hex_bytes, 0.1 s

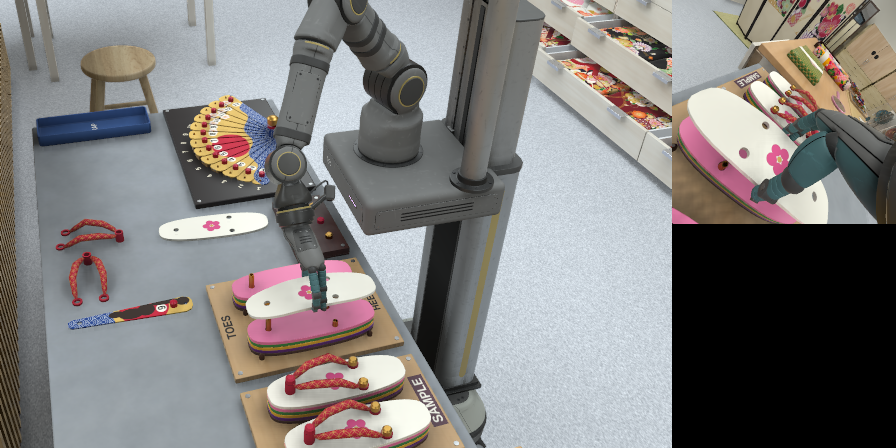R 0 877 994, 3 100 0, 33 -1 -94, 76, tips 13 -4 104, 18 85 106, 3 84 105. Base. Camera 984, 3 60 80, 100 -5 0

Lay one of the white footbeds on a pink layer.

800800800800800800402800800800800800800800800800800800800
